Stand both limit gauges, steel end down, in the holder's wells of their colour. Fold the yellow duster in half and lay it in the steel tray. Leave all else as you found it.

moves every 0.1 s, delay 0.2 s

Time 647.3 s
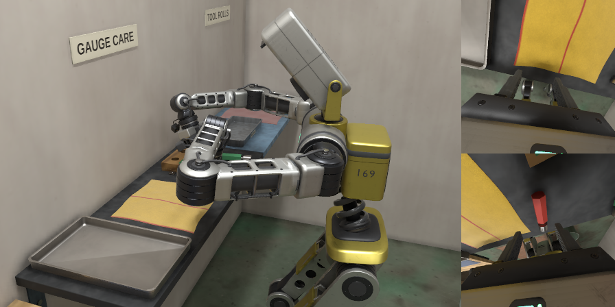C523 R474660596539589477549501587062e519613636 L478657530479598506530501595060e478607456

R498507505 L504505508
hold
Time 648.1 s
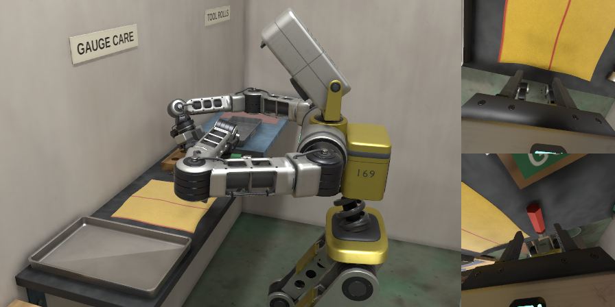C523 R473667599543587474552500586062e519616635 L480660535477597507531500595060e477609460

R500522501
R500513500
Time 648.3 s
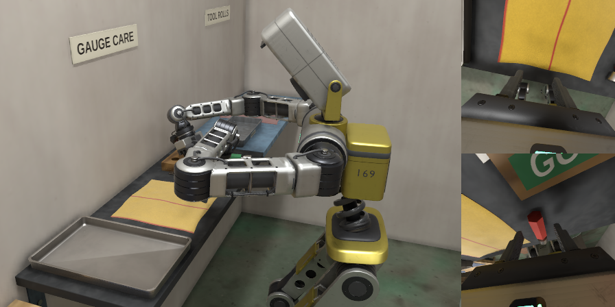C523 R473673599543587474552500586062e518619635 L480660535477597507531500595060e477609460

hold
hold
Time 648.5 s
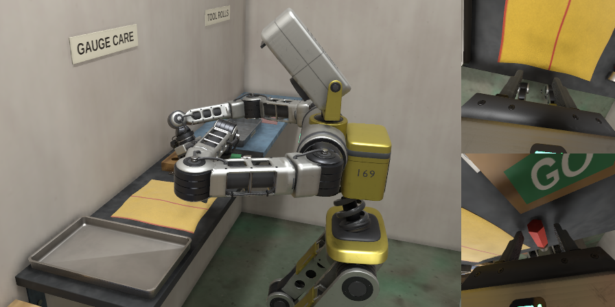C523 R473675599543586474552500586062e518620634 L480660535477597507531500595060e477609460

R500499500500500500460
R500499500500500500460
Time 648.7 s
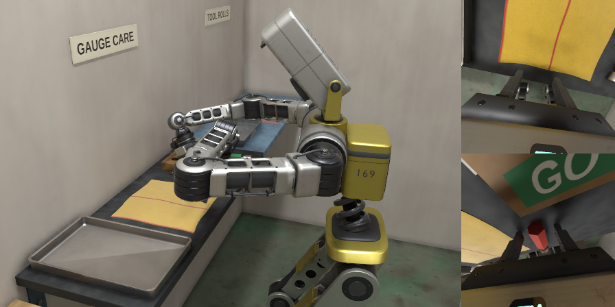C523 R473675599543587474552500586061e518620634 L480660535477597507531500595060e477609460

R500500500500500500460
R500500500500500500490
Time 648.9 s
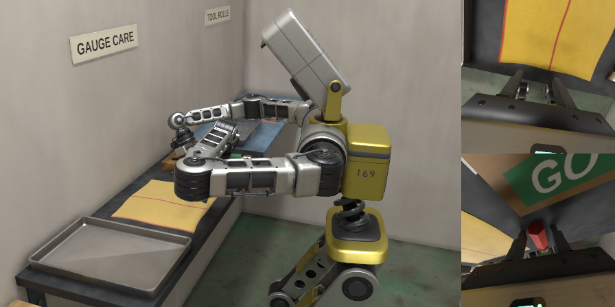C523 R473675599543587474552500586030e518620634 L480660535477597507531500595060e477609460

R500500500500500500490
R500500500500500500490
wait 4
R497489502503498506500
R494478504506497511500
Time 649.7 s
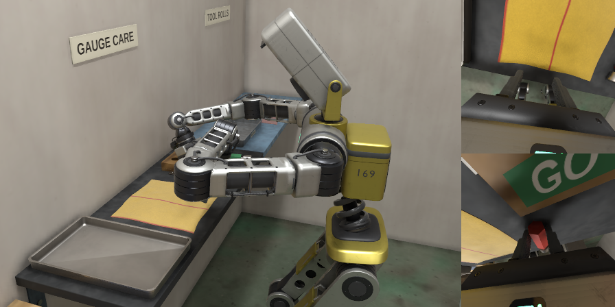C523 R473675599543586474552500586030e518620634 L480660535477597507531500595060e477609460

R493472507508496514500
R491473510508496515500
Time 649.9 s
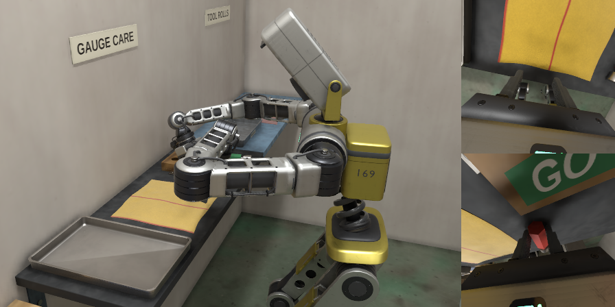C523 R472672599538590477550501587030e520617636 L480660535477597507531500595060e477609460

R489475513507496515500
R489477514507496514500
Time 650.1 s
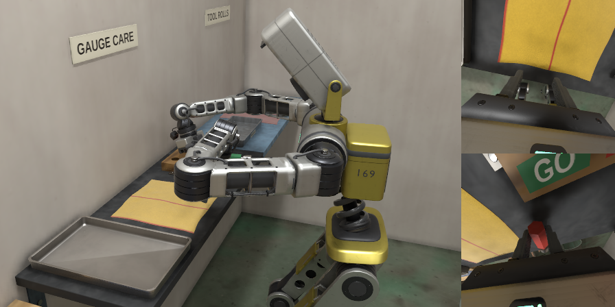C523 R471666601528595484547501588030e522613639 L480660535477597507531500595060e477609460

R489479515508496515500
R489481516508496516500
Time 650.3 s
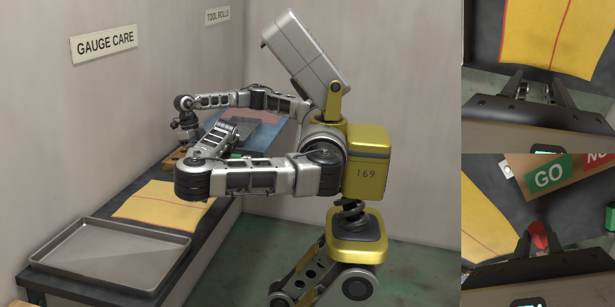C523 R467659605514599492544501590030e524610641 L480660535477597507531500595060e477609460

R489482518507496516500
R489483519506496515500e517491511
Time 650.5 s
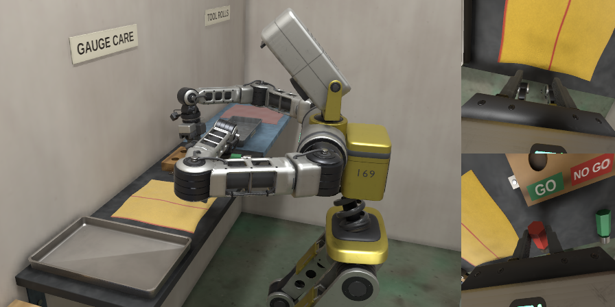C523 R465655608502600498541501591030e527608643 L480660535477597507531500595060e477609460

R489485521506496515500
R490486522507496516500
